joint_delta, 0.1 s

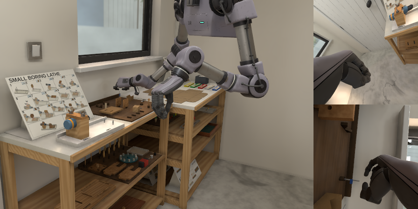R joints -26 41 61 -76 -36 88, 273 -717 90, -2 -85 -52, 97 -14 20, 7, tips 15 31 108, 22 62 109, 5 43 74, -11 40 66, -27 38 60. L joints -20 10 135 0 -80 0, 345 322 213, -3 16 -99, -100 5 4, 0, tips 15 -41 124, 21 -51 125, 5 -50 125, -11 -51 122, -29 -52 109. Torso joints 787. Base. Camera 689 1207 493, -33 -91 -25, -94 33 4

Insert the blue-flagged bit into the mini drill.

R510498482480507521500t500500500i500500500m500500500r500499500l500500499 Lt500497498i500503499m500501500r500500500l500500500 B500500500
